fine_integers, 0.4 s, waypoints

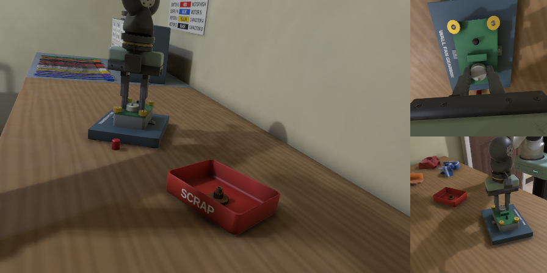R 606 320 72, 0 0 -100, 91 -41 0, 28. Camera 449 -385 256, 42 85 -32, 91 -40 14
60567,31981,7196,26336,17070,-2,2836

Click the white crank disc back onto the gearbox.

60566,31982,5996,26367,17002,4,1838
